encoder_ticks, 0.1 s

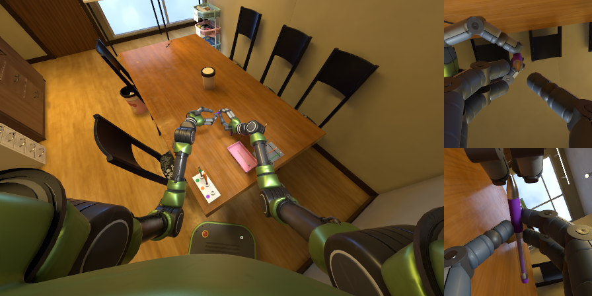R joints -12 22 78 46 -63 -33, 732 67 133, 69 72 10, 18 -30 93, 5, tips 0 -12 145, 12 10 146, -12 10 146. L joints -2 6 107 2 -28 -116, 694 110 161, 70 -63 -33, 71 66 24, 18, tips 0 18 146, 12 -17 146, -12 -17 147. Torso joints 519. Base. Camera 104 7 741, 54 5 -84, 9 -100 0
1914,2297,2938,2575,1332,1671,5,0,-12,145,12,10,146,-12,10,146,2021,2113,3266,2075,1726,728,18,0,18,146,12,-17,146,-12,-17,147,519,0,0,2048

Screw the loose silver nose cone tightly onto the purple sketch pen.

1914,2297,2937,2575,1333,1671,0,0,3,138,12,-1,142,-12,-3,140,2036,2099,3293,2105,1713,701,17,0,18,146,12,-17,147,-12,-16,147,519,0,0,2048
